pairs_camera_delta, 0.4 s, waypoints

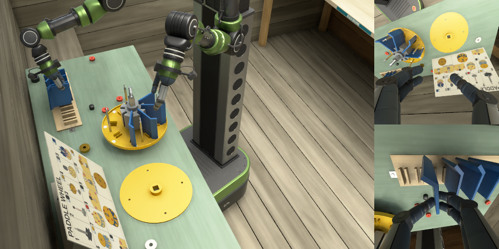R -516 -160 1691, 18 51 84, -46 -71 53, 1, tips 0 -9 145, 12 9 147, -12 9 146. L -91 -82 1258, -34 66 67, 0 71 -70, 52, tips 0 35 145, 12 -34 146, -12 -34 147. Base. Camera 1230, -1 -70 -71

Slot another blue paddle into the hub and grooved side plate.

R: position x=+43 y=-27 z=-38 rotation rx=-9.6 ry=-38.1 rz=-1.6 grip=-1 thumb thumb_x=+0 thumb_y=+21 thumb_z=-12 index index_x=+0 index_y=-18 index_z=-9 middle middle_x=+0 middle_y=-17 middle_z=-8 | L: position x=+1 y=+0 z=+0 rotation rx=+0.0 ry=-0.1 rz=+0.1 grip=+1 thumb thumb_x=+0 thumb_y=+0 thumb_z=+0 index index_x=+0 index_y=+0 index_z=+0 middle middle_x=+0 middle_y=+0 middle_z=+0 | base forward=+0 left=+0 turn_left=+0.0
